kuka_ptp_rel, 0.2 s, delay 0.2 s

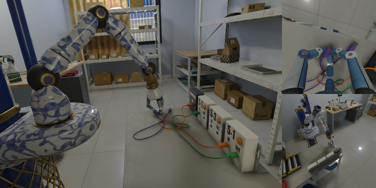R joints -39 45 -18 105 -148 -24 -166, 519 217 817, 16 9 -98, 95 -28 13, 11, tips 0 -18 146, 8 8 144, -7 8 143. Torso joints 538. Base. Camera 409 -656 1224, 2 95 -32, 100 -5 -8

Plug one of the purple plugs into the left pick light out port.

GRIP(35.9)
SET_thumb({thumb_x 0.0, thumb_y -2.3, thumb_z -0.3})
SET_index({index_x 5.5, index_y 1.6, index_z 1.1})
SET_middle({middle_x -8.4, middle_y 1.7, middle_z 2.1})
